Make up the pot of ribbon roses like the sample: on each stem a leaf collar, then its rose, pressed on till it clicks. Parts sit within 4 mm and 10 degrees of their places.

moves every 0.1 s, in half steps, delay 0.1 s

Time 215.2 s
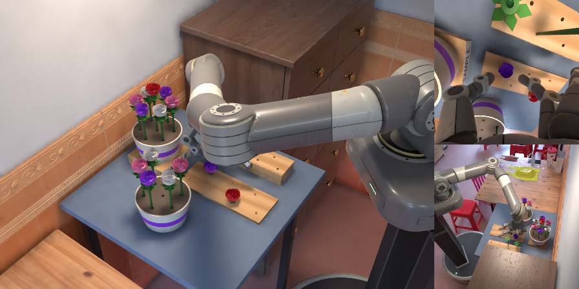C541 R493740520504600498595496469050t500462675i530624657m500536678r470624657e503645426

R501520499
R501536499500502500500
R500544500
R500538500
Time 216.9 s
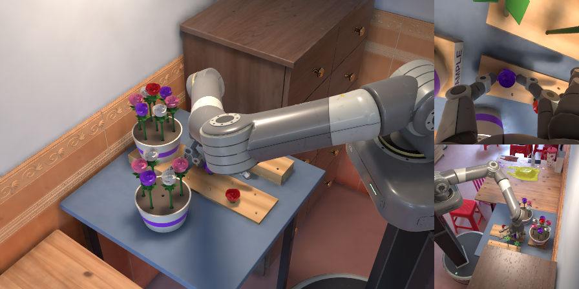C541 R493751519504600498595496468039t500467676i530624657m500529678r470624657e504652427

Rt500508498i500492506m500489497r500492506
Ri500492506r500492506
Ri500492506r500492506
Ri500492505m500490497r500492505
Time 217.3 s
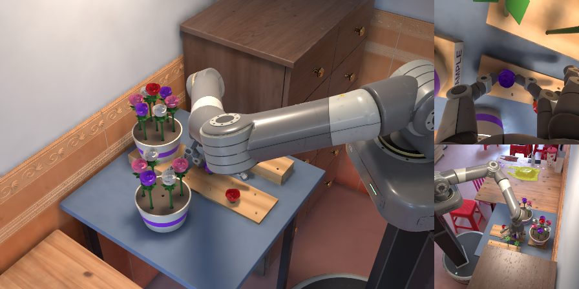C541 R493751519504600498595496468034t500469675i530615665m500526677r470615665e504652427

R501498499i500492505m500491498r500492505
R501488499t500505499i500492505m500493498r500492505e500496494
R500474500t500504499i500492505m500495499r500492505e499488496
R500448500t500502500i500494503m500497500r500495503e497470494
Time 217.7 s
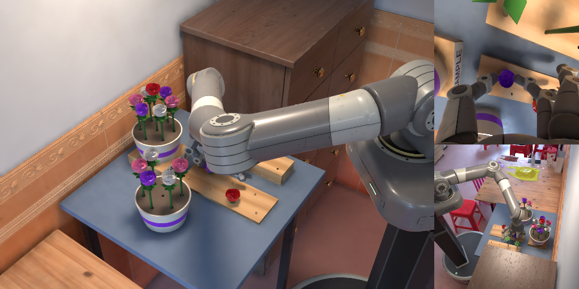C541 R493750519504600499595496468032t500470675i530605671m500525677r470605671e504651427

R500424503500498500500t500501500i500500499m500499500r500500499
R501402507500494500500i500506496m500499500r500506496
R504388516500488500500t500501500i500510494m500499500r500510494
R510390537499472499500t500499500i500511494m500501500r500510494e498416527
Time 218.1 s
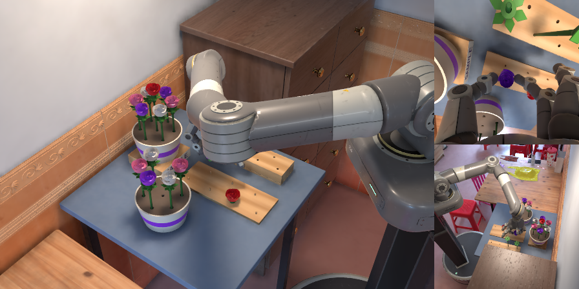C541 R493733520503600499595496470032t500470675i530602672m500526678r470602672e503640426

R518402557499456499500i500509494r500509494
R521434573499446499500t500501500i500507495m500499500r500507495
R521464579500442500500t500501500i500506496m500499500r500506496
R519484570500448500500m500498500r500505497
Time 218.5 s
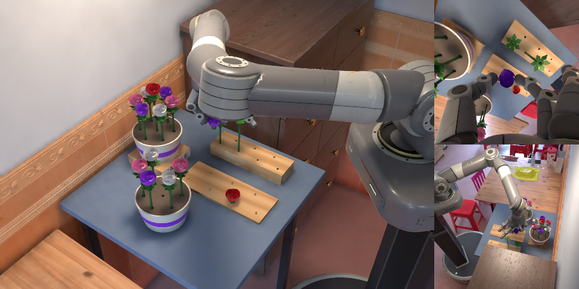C541 R496713531504600500600496501034t500469675i530614665m500527678r470614665e503623436

R515492557501458499500i500503498r500503498
R511494539501470499500m500499500r500501499
R506498521501482501500i500501499r500502498
R503498509501492501500i500501499r500505496
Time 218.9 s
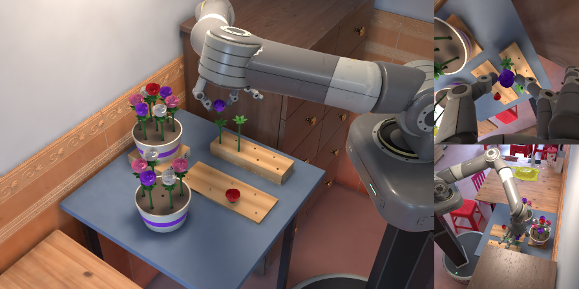C541 R500710544504600501594495534034t500470676i530619662m500527678r470617663e504616448

hold
R500500500i500502499
hold
Ri500501499r500501499
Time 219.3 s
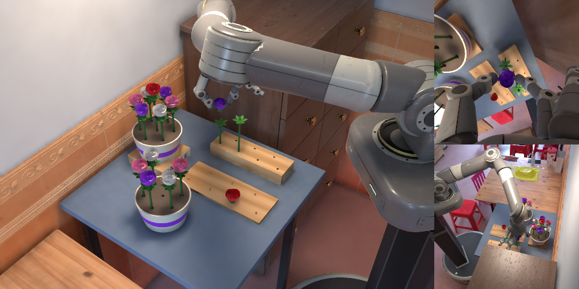C541 R500710546504600501593496537034t500470676i530621661m500527678r470622660e504616449

R500506500r500501499e497512500
R501516499
R500528500
R501534501
